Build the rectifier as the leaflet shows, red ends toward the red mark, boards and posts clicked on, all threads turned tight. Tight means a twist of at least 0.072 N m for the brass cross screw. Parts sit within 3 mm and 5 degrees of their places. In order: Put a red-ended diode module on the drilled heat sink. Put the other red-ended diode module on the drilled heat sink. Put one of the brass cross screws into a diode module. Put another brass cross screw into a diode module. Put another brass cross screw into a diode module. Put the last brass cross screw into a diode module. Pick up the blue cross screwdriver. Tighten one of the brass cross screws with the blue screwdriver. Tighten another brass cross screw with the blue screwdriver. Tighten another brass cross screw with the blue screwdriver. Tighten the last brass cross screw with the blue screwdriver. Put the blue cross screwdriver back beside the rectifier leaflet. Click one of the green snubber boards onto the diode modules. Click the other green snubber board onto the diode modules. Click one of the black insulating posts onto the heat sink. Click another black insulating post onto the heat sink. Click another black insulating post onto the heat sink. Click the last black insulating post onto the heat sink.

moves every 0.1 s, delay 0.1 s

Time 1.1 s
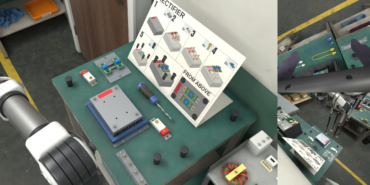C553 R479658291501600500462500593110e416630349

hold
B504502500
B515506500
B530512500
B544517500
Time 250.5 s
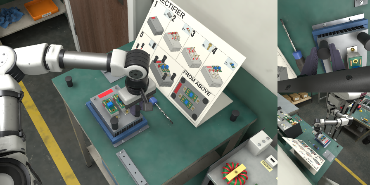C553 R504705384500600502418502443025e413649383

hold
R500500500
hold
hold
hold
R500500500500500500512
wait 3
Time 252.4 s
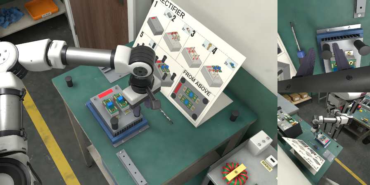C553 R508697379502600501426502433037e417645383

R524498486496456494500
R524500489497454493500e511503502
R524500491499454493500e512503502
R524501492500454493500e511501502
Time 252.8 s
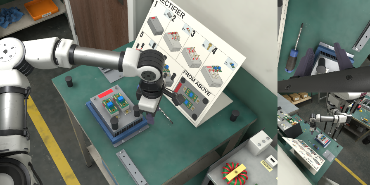C553 R519696372510599500483501402043e424643383

R523501494501453493500e515501502
R524502495502453492500e519497500
R525504497503453493500e525501501
R525504499504453494500e531497499
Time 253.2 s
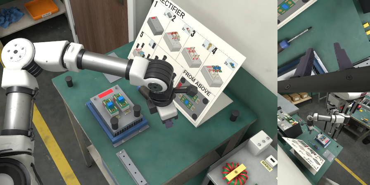C553 R528697370517598508539501408043e429642384

R527504500505454494500e539507501
R528504501506455495500e545503497
R532506501507456496500e552499492
R537508503507459497500
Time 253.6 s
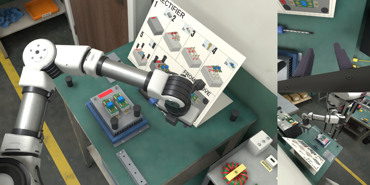C553 R540699370513596527590500456043e450643382

R543510505506467498500
R547512508504480499500
R548513511502491500500
R546513513
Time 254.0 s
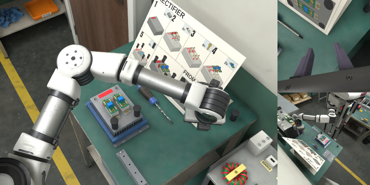C553 R557703373502593536600500494043e472645376

R542512514
R538511515500501499500
R534510515
R530509516
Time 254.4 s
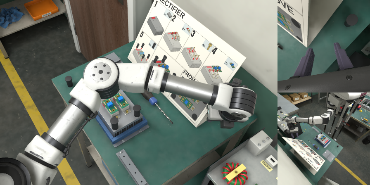C553 R572707377501593536600501495043e483649371

R527508515
R523507514
R520506513
R516505512
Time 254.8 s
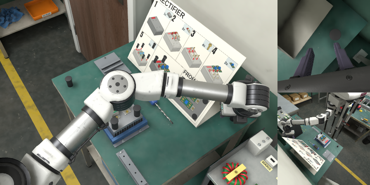C553 R583710383501593536600500495043e492654365

R513503510
R510502508
R507502505
R504502502
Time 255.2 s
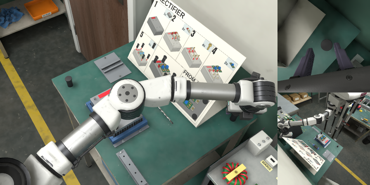C553 R589712387502593536600500495043e498657360

hold
hold
R501506502
R502512504
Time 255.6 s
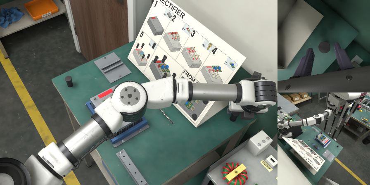C553 R590712388502593536600500495043e499658359

R502515504
R501512504
R500507502
hold
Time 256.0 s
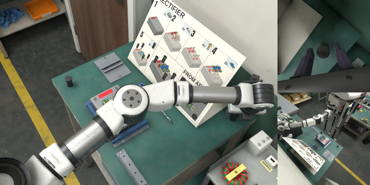C553 R590718390502593536600500495043e500660359

hold
R500500500501500500475
hold
hold
hold
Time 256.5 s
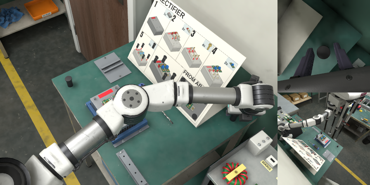C553 R590718390502593536600500495029e500661359

hold
hold
R500499500500500500492
hold
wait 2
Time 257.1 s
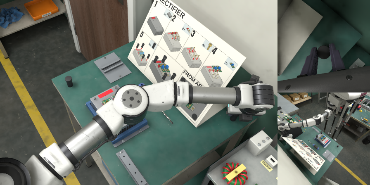C553 R590718390502593536600500495025e499660359

R500495499
R499490498
R494488495
R489490492
R484489489
